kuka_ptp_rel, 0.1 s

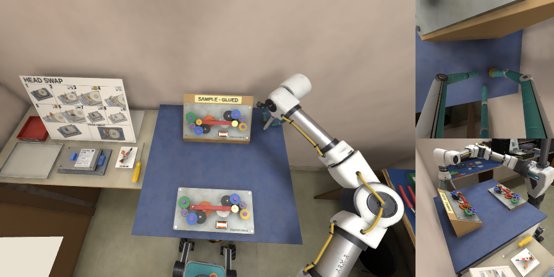R joints 131 33 -104 78 102 -86 73, 799 -218 19, 18 0 -98, 85 -50 16, 38, tips 0 -25 200, 23 14 199, -22 12 200. Torso joints 146. Base. Camera 299 3 740, 47 7 -88, 13 -99 0

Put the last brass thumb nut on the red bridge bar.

PTP_REL {A1 0.62, A2 0.38, A3 -0.43, A4 0.81, A5 0.33, A6 0.13, A7 0.30}
GRIP(35.2)
SET_torso({t1 -0.8})
